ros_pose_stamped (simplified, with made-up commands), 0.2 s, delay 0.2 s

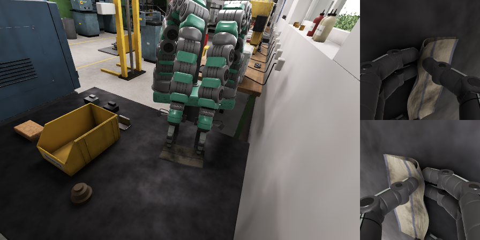R 623 -138 22, 49 -9 -86, -85 17 -50, 3, tips 0 -10 145, 12 10 146, -12 11 146. L 647 -17 21, 49 -10 -86, 86 -8 50, 4, tips 0 12 145, 12 -9 146, -12 -9 146. Camera 1111 -136 512, -80 5 -59, -2 99 10
right_pose: {position: {x: 0.6231, y: -0.1375, z: 0.0216}, orientation: {x: -0.611, y: 0.748, z: -0.200, w: 0.168}}
right_gripper: {position: 0.0035}
right_thumb: {thumb_x: 0.0000, thumb_y: -0.0103, thumb_z: 0.1448}
right_index: {index_x: 0.0115, index_y: 0.0100, index_z: 0.1458}
right_middle: {middle_x: -0.0115, middle_y: 0.0106, middle_z: 0.1462}
left_pose: {position: {x: 0.6471, y: -0.0172, z: 0.0213}, orientation: {x: 0.718, y: 0.645, z: 0.156, w: 0.209}}
left_gripper: {position: 0.0038}
left_thumb: {thumb_x: 0.0000, thumb_y: 0.0115, thumb_z: 0.1447}
left_index: {index_x: 0.0115, index_y: -0.0094, index_z: 0.1459}
left_middle: {middle_x: -0.0115, middle_y: -0.0094, middle_z: 0.1463}

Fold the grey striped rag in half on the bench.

right_pose: {position: {x: 0.6232, y: -0.1375, z: 0.0218}, orientation: {x: -0.611, y: 0.748, z: -0.200, w: 0.168}}
right_gripper: {position: 0.0141}
right_thumb: {thumb_x: 0.0000, thumb_y: -0.0162, thumb_z: 0.1452}
right_index: {index_x: 0.0115, index_y: 0.0151, index_z: 0.1461}
right_middle: {middle_x: -0.0115, middle_y: 0.0156, middle_z: 0.1463}
left_pose: {position: {x: 0.6472, y: -0.0172, z: 0.0214}, orientation: {x: 0.718, y: 0.646, z: 0.156, w: 0.209}}
left_gripper: {position: 0.0145}
left_thumb: {thumb_x: 0.0000, thumb_y: 0.0171, thumb_z: 0.1456}
left_index: {index_x: 0.0115, index_y: -0.0163, index_z: 0.1461}
left_middle: {middle_x: -0.0115, middle_y: -0.0154, middle_z: 0.1473}
